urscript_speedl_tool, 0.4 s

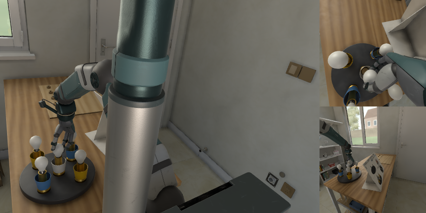R -326 641 797, -23 80 -55, 31 60 74, 38, tips 15 19 124, 21 72 125, 4 72 125. Base. Camera 796, 6 44 89, 99 -14 0

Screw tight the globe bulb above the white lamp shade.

speedl(in_tool([-0.004, 0.002, 0.003, 0.01, 0.93, 1.24]), a=5)
rq_move(195)
set_thumb([0.000, 0.003, -0.001])
set_index([0.002, -0.003, 0.000])
set_middle([0.000, 0.000, 0.000])
set_base([0.000, 0.000, 0.000])
